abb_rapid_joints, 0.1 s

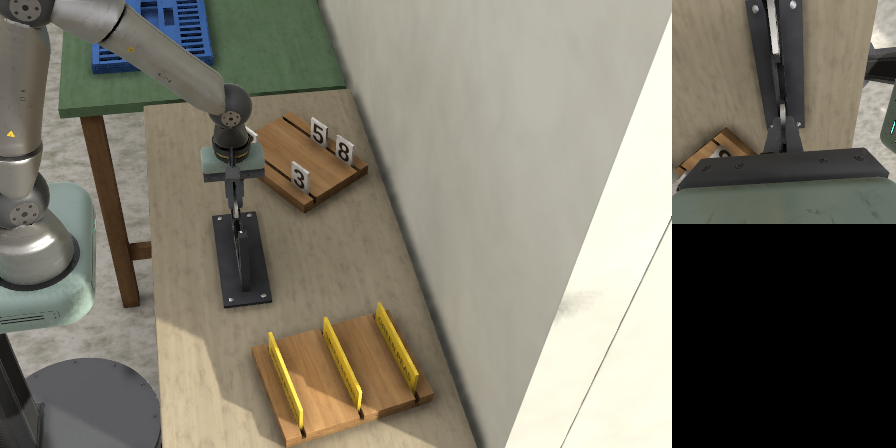R joints -22 10 -22 125 5 46 -92, 422 16 104, 0 0 -100, -100 0 0, 5. Torso joints 456. Camera 348 -1098 1170, 17 68 -71, 98 -20 4
MoveAbsJ [-22.4,10.5,-21.6,125.1,5.2,45.6,-92.4], vmax, fine, tool0;
g_MoveTo 5.0;
Set_torso [455.9];

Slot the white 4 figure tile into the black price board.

g_MoveTo 30.0;
